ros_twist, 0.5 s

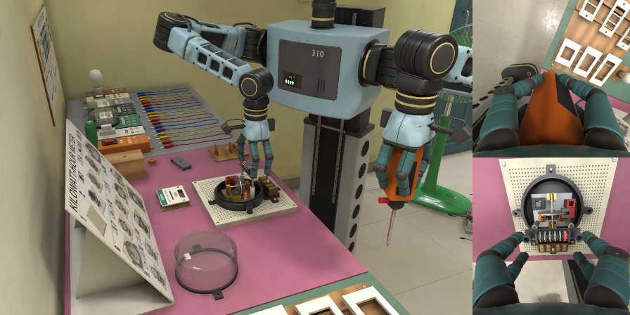R 325 -16 114, 1 -1 -100, -50 -87 0, 83, tips 18 -47 131, 19 52 131, -19 44 131, -19 -46 131. L 432 394 258, 0 0 -100, 100 -9 0, 19, tips 19 17 130, 19 -18 130, -19 -17 130, -19 17 130. Base. Camera 1070 581 612, -67 -59 -45, -66 75 -1

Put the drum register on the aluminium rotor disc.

right_twist: {linear: {x: 0.001, y: 0.001, z: -0.020}, angular: {x: 0.00, y: 0.00, z: 0.00}}
right_gripper: {position: 0.068}
right_thumb: {thumb_x: 0.000, thumb_y: 0.000, thumb_z: 0.000}
right_index: {index_x: 0.000, index_y: 0.000, index_z: 0.000}
right_middle: {middle_x: 0.000, middle_y: 0.000, middle_z: 0.000}
right_ring: {ring_x: 0.000, ring_y: 0.000, ring_z: 0.000}
left_twist: {linear: {x: 0.000, y: 0.000, z: 0.000}, angular: {x: 0.00, y: 0.00, z: 0.00}}
left_gripper: {position: 0.005}
left_thumb: {thumb_x: 0.000, thumb_y: 0.000, thumb_z: 0.000}
left_index: {index_x: 0.000, index_y: 0.000, index_z: 0.000}
left_middle: {middle_x: 0.000, middle_y: 0.000, middle_z: 0.000}
left_ring: {ring_x: 0.000, ring_y: 0.000, ring_z: 0.000}
cmd_vel: {linear: {x: 0.000, y: 0.000}, angular: {z: 0.000}}
